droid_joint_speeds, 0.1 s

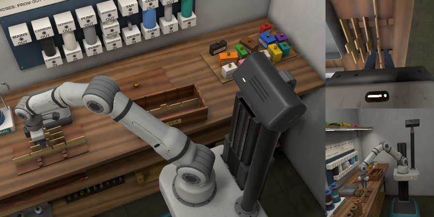R joints 41 45 80 0 54 140, 540 -415 100, 1 0 -100, 2 100 0, 19. Torso joints 442. Base. Camera 404 638 1463, -21 -59 -78, -92 38 -3

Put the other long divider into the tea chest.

[0.00, 0.08, 0.05, 0.00, -0.14, 0.00, 0.82, 0.000, 0.000, 0.000, 0.00]
